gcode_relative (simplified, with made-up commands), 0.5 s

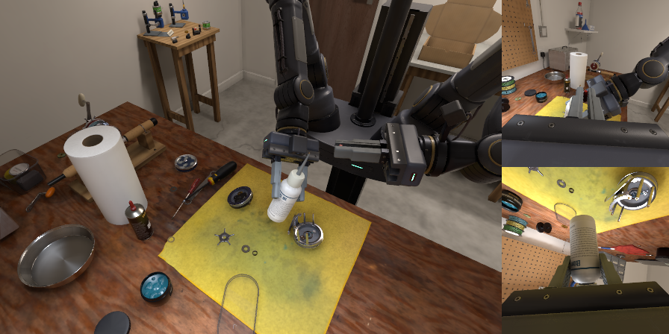R 562 -1 163, 74 40 -54, -61 74 -29, 43. L 509 65 277, 33 -94 -11, -94 -34 1, 7. Base. Camera 913 147 594, -60 -41 -69, -56 83 0

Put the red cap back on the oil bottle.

T1 G91 G1 X-25.2 Y0.6 Z4.8 A11.1 B11.0 C-8.5 S42.0
T2 G91 G1 X3.3 Y-11.7 Z-2.9 A-1.0 B-0.7 C-0.1 S7.7
